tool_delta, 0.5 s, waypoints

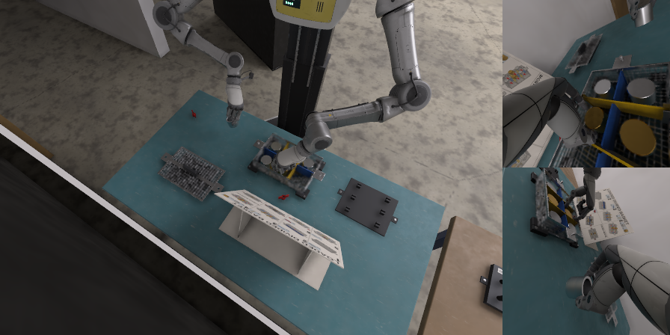R -111 909 757, -31 92 -22, 26 -14 -96, 24, tips 14 21 134, 16 75 135, 7 47 70, -11 45 62. L 104 948 523, 0 100 0, 97 0 22, 30, tips 13 -18 134, 16 -81 135, 7 -48 70, -11 -46 61. Base. Camera 1843, -3 87 49, 100 3 0

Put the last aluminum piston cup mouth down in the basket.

R441507505493532534486t505535489i506466487m500501498r500501499 L477450439496525486507t500503500i500493500m500501509r500502509 B500500500
